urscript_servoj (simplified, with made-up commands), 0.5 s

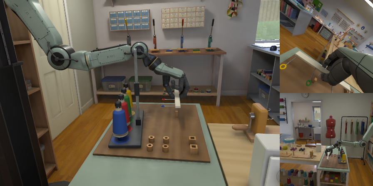R joints -15 20 79 -6 -53 8, 737 172 980, 16 2 -99, 98 14 16, 17, tips 20 38 149, 31 74 150, 8 74 150, -14 51 69. Torso joints 821. Camera 846 -699 1282, -30 90 -31, 95 30 -4
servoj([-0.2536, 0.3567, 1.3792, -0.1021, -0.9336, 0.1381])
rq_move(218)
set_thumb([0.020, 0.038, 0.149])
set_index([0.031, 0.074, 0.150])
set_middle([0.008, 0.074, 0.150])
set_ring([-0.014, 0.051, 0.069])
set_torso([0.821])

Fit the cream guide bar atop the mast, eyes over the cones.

servoj([-0.2459, 0.4162, 1.6736, -0.0793, -1.2891, 0.0938])
rq_move(251)
set_thumb([0.021, 0.047, 0.146])
set_index([0.030, 0.070, 0.149])
set_middle([0.008, 0.070, 0.149])
set_ring([-0.014, 0.051, 0.068])
